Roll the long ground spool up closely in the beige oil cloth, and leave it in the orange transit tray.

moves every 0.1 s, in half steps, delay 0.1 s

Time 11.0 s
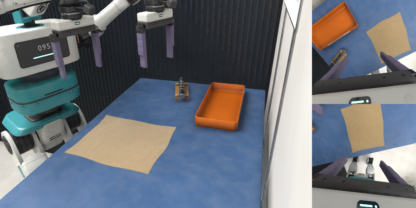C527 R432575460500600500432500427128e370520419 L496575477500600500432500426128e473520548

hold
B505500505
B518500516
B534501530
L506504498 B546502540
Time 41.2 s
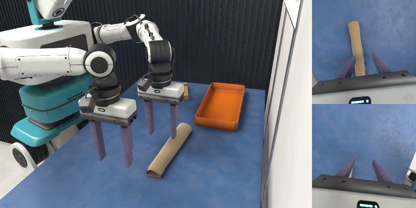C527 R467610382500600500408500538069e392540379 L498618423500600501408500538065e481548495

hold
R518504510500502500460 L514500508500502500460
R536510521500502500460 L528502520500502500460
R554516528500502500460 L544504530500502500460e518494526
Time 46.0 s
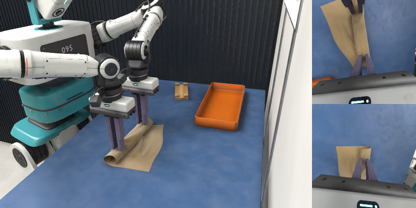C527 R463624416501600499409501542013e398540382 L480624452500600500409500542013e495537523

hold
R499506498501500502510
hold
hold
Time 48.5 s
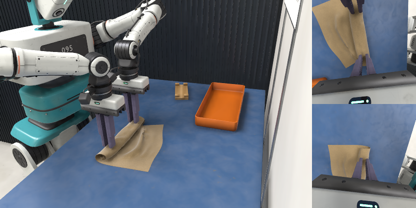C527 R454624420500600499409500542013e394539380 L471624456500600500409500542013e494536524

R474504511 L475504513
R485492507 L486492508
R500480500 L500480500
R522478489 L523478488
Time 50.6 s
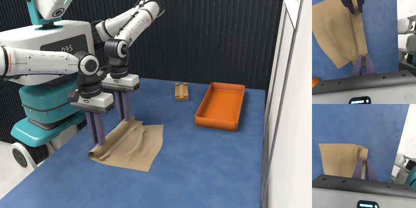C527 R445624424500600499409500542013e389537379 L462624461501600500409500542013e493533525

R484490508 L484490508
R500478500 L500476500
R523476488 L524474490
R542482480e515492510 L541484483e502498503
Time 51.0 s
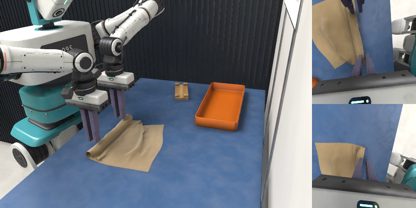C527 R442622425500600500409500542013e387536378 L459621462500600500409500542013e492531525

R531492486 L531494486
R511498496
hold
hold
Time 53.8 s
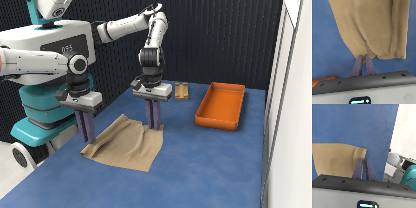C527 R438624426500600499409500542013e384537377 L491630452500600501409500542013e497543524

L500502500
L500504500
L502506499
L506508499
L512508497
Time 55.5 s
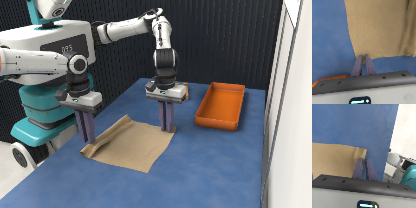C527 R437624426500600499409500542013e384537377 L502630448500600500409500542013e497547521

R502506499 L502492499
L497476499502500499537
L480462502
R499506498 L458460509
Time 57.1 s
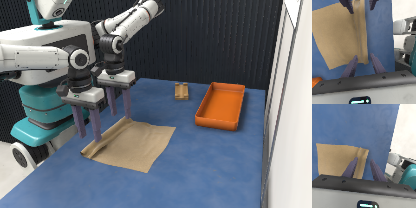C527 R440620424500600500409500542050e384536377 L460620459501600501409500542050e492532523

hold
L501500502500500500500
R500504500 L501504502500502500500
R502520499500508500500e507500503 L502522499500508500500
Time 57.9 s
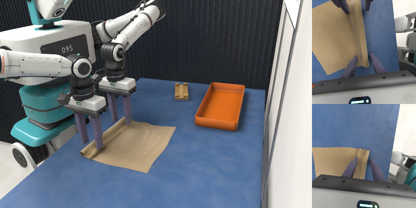C527 R440627424499600500412500548050e386537378 L460627459501600500412500548050e493535522

R500512500 L500512500
R502506499
hold
hold
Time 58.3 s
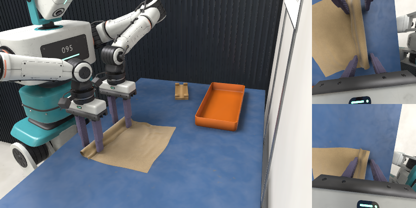C527 R440629424500600500412500548050e387539377 L460629459501600500412501548050e494537521

R500500500500500500460 L500500500500500500460
R500500500500500500460 L500500500500500500460
R500500500500500500460 L500500500500500500460
R500500500500500500464 L500500500500500500460
L502500499500500500490
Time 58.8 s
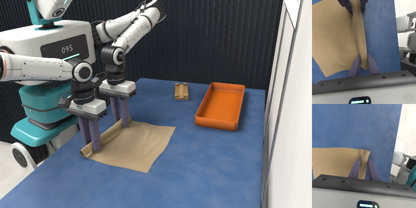C527 R440629424500600500412500548026e387539377 L460629459501600500412500548026e494537521

L502500499500500500490
R500496500503500505500 L502496499503500505490
R502492499508500516500 L503492498509500515500
R507486496513498525500 L507486496513500525500
R510478494516498530500 L510478494515498528500
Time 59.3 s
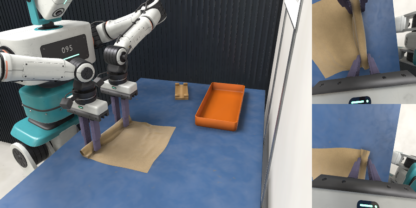C527 R441628424494600502413493548026e388539378 L460628459495600504413494548026e494539521

R513474495517500532500 L514474492516498530500e503522489
R515474493517500532500 L515474491517500532500
R516476492519500531500 L517478490517500529500
R516480492517500529500 L517482490517498529500
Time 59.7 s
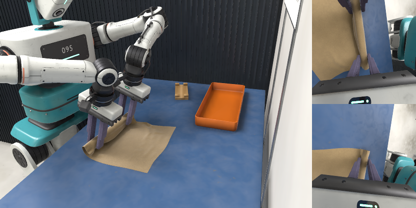C527 R443623422470594516418466545026e398543381 L463624458470594517418466545026e496546519

R516486492516500530500 L515488491517498532500
R516494492517498532500 L517494490517498532500
R516502492515498528500 L519502489515498526500
R518510491512500521500 L519510489511498519500
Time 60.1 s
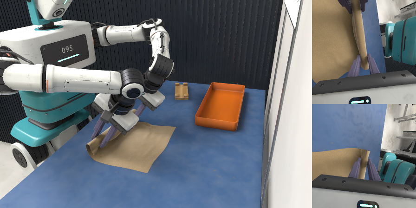C527 R447620420448581528429441539026e410551387 L467621456448581529430441539026e494556510

R518516491 L519516489
R516520492499498498500 L517520490501498497500
R510518494493498488500 L514518492495500487500
R503514498487500478500e468466475 L506514494487498475500e519464531
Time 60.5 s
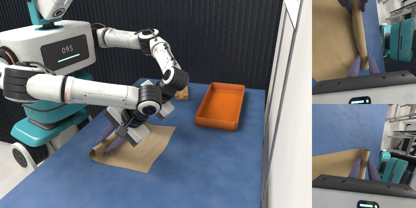C527 R451624418441574532435433536026e418557393 L471624454442574533435433536026e490563503

R495508503484500470500e449450461 L497508502483498468500e525446550
R483504510483500468500 L483506510483498468500
R472504515484500470500 L473506514484498470500
R466502518485500472500 L468504517484498470500
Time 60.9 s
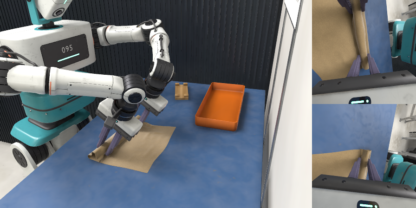C527 R450627419458588521423453543026e408549386 L470627454459588524423453543026e494554512

R464502522488500477500 L465502519486498476500
R464500522493500485500 L465500519491498485500e500464523
R471500517497500490500 L470500516495498491500
R479502512499498494500 L478500511497498495500
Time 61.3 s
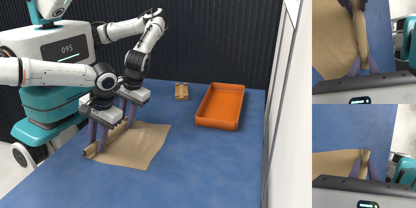C527 R443628423476596512416473547026e396542380 L462628458477596514416473547026e496545519

R486502508 L488500507498498497500
R493502504500500500500 L495500503
L498502501
R498500501
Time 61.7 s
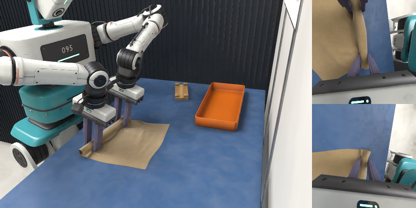C527 R439629424479597511415476547026e393542379 L459629460479597512415476547026e496543520

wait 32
R500498500500500500510
R500500500
hold
hold
hold
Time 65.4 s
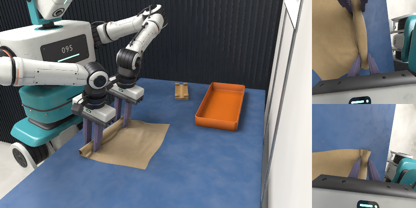C527 R439629425479597511415476547032e393542379 L459629460480597512415476547026e496543520

R502492499
R505476497
R524464490499498498500e502480508
R546462479496498493500e511478514
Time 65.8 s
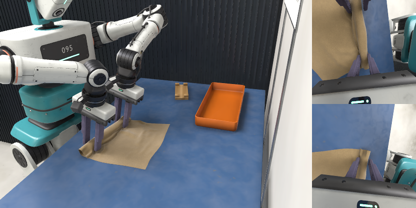C527 R440626424479597511415476547036e393541379 L459629460480597512414476546026e496543520

R568474473494496490500e524490516
R584492468496496489474e537502520
R592504463496496489500
R594508462494496490500
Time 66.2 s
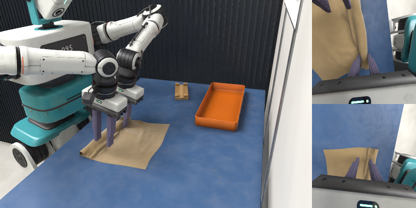C527 R454620419485599508412483545036e398539383 L459629460480597512414476546026e496543520

R594510470493498488500
R594516478495498487500
R584524496495496487500
R566534516493496488500
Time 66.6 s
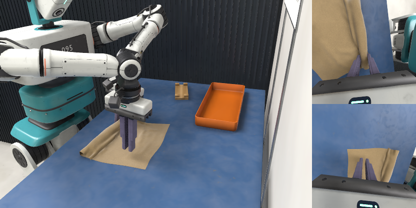C527 R474623412492600504411491544010e409543389 L459629460480597512414476546026e496543520

R545532524494498490500
R528524520495498491500
R516516511 L500498500502500499500
R507514503 L500494500503500498500
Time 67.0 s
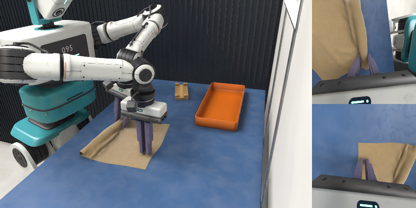C527 R485629416498600499409499542010e416547394 L459629460480597512415476546026e496543520

L496490500506498499500
R498506501 L489490504504492500500
L485494507502488499500
L482498509500488500500
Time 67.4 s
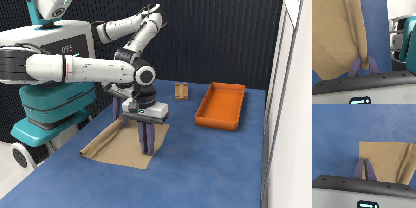C527 R486630416500600499409500542010e416547394 L458628460480597515413476543026e495542519

L484500508498488501500
L487500505498490501500
L492502502497496502500
L496504500497498502500
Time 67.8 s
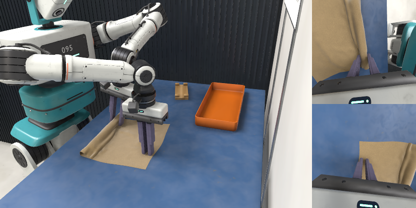C527 R486630416500600499409500542010e416547394 L454628462479597512410476535026e495541521

L498504501
L500500500498500501500
hold
hold
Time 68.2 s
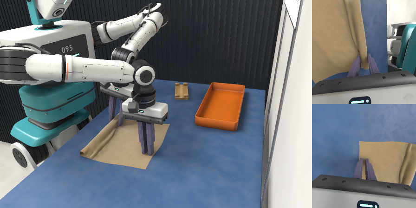C527 R486630416500600499409500542010e416547394 L454629462478597509409476535026e496542522

R493492492 L500500500
R485476483501498502540
R469460476502498499540e468470477
R452456478500498500540
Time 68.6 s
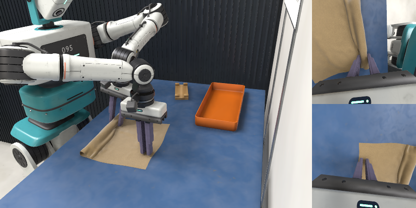C527 R484628414499600499409500541010e415546393 L454629462478597509409476535026e496542522

R432464487500498500540
R417476501501498502540
R411486518501498502524
R413496534
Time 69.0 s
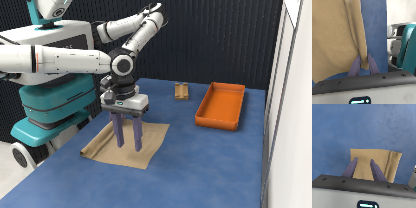C527 R468620412500600500408500540050e398538383 L454629462478597509409476535026e496542522

R413500541e452482482
R414502540499498503500e457482486
R423512535e465492488
R436524529501498502500e475502489
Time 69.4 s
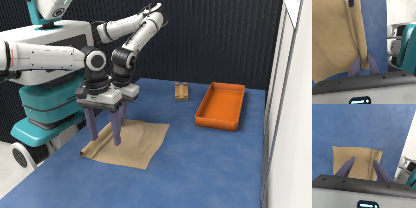C527 R449620421500600499408501538074e388534380 L454629462478597509409476535026e496542522

R460536519e489510490
R484542508501498502500
R495538503
R498524501501498502476
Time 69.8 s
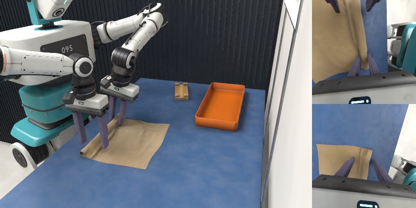C527 R442627424500600499407500537074e387536378 L454629462478597509409476535026e496542522

R498512501
R497504502500500500460
R490500503
R490500503
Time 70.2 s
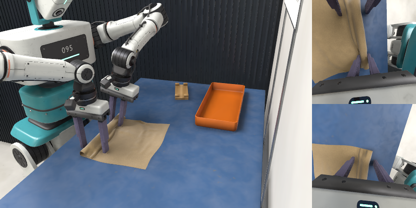C527 R441630425499600500407500537074e388538378 L454629462478597509409476535026e496542522

R492500502
hold
R498500501500500500497
R498500501500500500486
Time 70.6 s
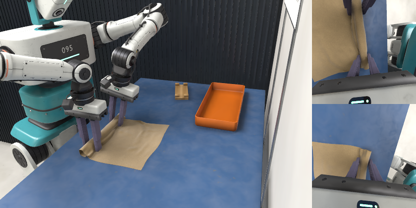C527 R440630425499600499407500537034e387538378 L454629462478597509409476535026e496542522

hold
L500504500500500500510
hold
hold
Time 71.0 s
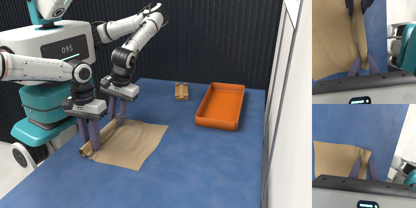C527 R440630425500600499407500537027e387538378 L454629462478597509410476536026e496542522

hold
hold
hold
L501502502
L504488500
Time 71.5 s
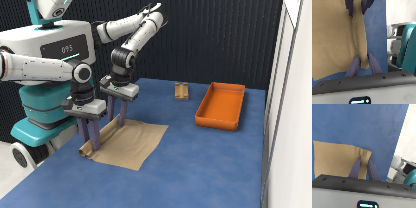C527 R439630425500600499407500537027e387538378 L454628462478597509409477535036e496542522

L508470498500498500474
L511462496498500492500e491470505
L510468497495500484500e486458504
L491482505491500477500e480452502
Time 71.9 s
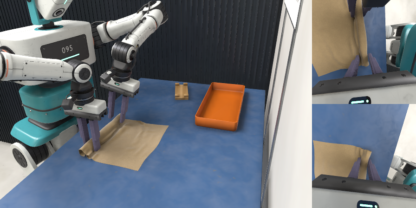C527 R439630425499600499407500537027e387538378 L456622461482598508409481535036e494536524

L478496513489502474500
L481506511492502479500
L490512503495500487500
L497518502
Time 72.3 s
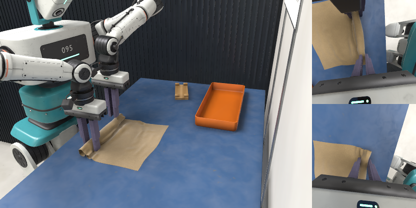C527 R439630425500600499407500537027e387538378 L452621463498600502407497537010e491529523

R500500500500500500510 L498520501499500498500
R500500500500500500507 L500514500
hold
hold
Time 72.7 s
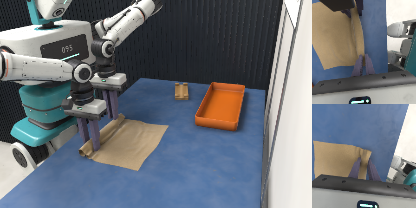C527 R439630425500600499407500537027e388538378 L452624463501600500407501537010e490529522

R502500499 L501510502
R505500497 L508510498
R510500497 L517510494
R511500496 L525510492
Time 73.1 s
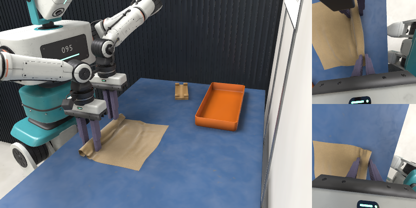C527 R440630425500600499407500537034e388538378 L453624463501600500407501537010e490529522

R513500495 L529510490
R513500495 L529510490
R513500495 L529510490
R515500493 L532510490
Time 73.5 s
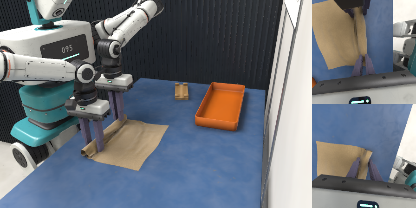C527 R442630424499600499407500537034e389538378 L458624461500600500407500537011e492531523

R513500495 L530510491e502504499
R508500498 L519510496
hold
hold
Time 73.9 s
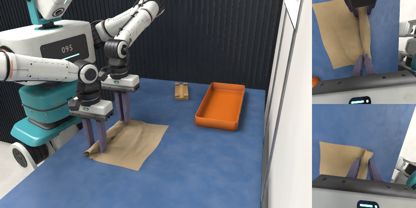C527 R445630423499600499407500537034e390539379 L463624459500600500407500537010e492532523

hold
L501502502
L496494505
L470492513
R500498500 L450494521
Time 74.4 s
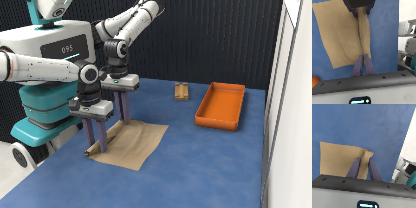C527 R445630423499600499407500537034e390539379 L462623459500600500407500537010e492532523

R500484500 L460506515
R500470500 L484518505
R498462501 L497514502
R497462502500500500477
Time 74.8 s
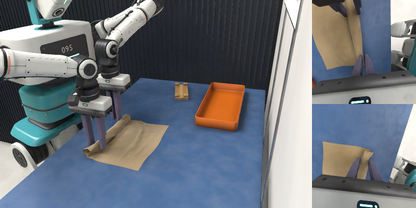C527 R445625423500600499407500537034e389537379 L455624462501600500407501537010e491530522

R490476503e488484503
R487490505e489488502
R483500506
R483504506
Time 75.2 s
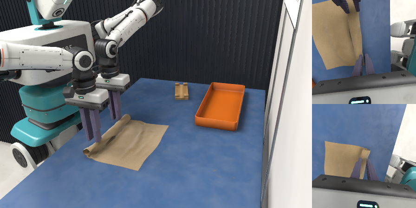C527 R442621424500600499407500537011e386534379 L455624462501600500407501537010e491530522

R489508504
R495512503
R498516501
R505518497 L506508499
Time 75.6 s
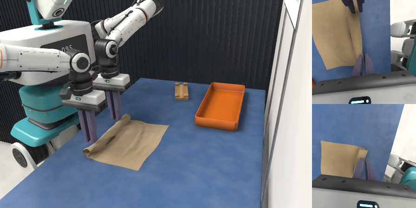C527 R440623425500600499407500537011e385535378 L455624462501600500407501537010e491530522

R532512488 L535508488e504506502
R560508476 L564510478
R571508471 L572510473
R564508475 L567510476
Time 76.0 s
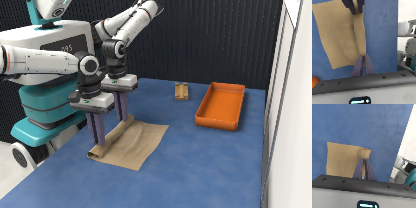C527 R449624422500600499407500537011e389536379 L464624458501600500407501537010e492531523

R540508485 L539500488
R515508493 L510494501
L472492512e492482502
R498506501 L449494519
